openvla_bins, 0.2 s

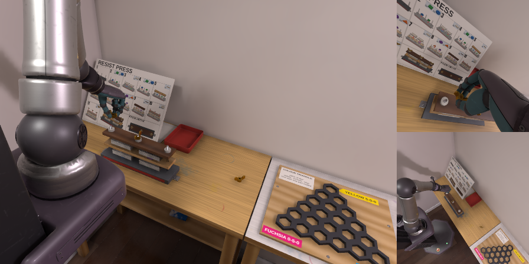R -315 -69 954, -8 82 57, 64 -40 66, 10, tips 15 33 125, 24 58 126, 6 58 126, -10 43 56, -22 42 51. Base. Camera 700, 8 -83 -56

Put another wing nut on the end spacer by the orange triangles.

123 138 136 128 128 128 0 128 128 128 128 128 128 128 128 128 128 128 128 128 128 128 128 128 128
